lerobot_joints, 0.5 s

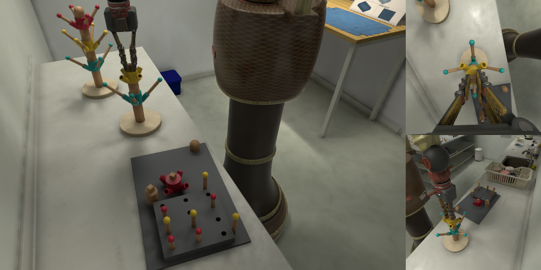R joints -11 19 40 98 0 21 -79, 505 92 263, 1 0 -100, -100 -1 -1, 14. Torso joints 538. Base. Camera 385 1003 697, -11 -75 -65, -99 15 -1
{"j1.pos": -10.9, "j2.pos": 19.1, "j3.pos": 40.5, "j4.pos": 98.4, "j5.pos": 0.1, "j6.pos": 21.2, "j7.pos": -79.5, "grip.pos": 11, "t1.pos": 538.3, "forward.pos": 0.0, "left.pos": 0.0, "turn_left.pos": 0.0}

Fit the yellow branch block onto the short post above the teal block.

{"j1.pos": -10.8, "j2.pos": 18.4, "j3.pos": 40.6, "j4.pos": 99.2, "j5.pos": 0.4, "j6.pos": 21.6, "j7.pos": -79.9, "grip.pos": 19, "t1.pos": 537.9, "forward.pos": 0.0, "left.pos": 0.1, "turn_left.pos": 0.0}
